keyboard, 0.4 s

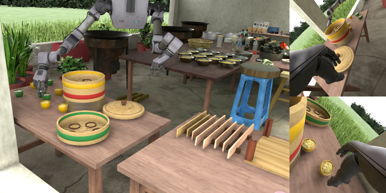R -623 594 1602, 0 100 0, 2 0 -100, 81, tips 15 -1 124, 25 94 126, 5 95 126, -11 40 66, -27 38 59. L 110 460 1688, 0 100 1, 98 0 19, 32, tips 15 -23 125, 23 -70 125, 5 -70 125, -11 -40 66, -27 -38 59. Base. Camera 711, 2 35 94, 100 -5 0

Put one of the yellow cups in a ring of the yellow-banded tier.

B -2 -4 1.0
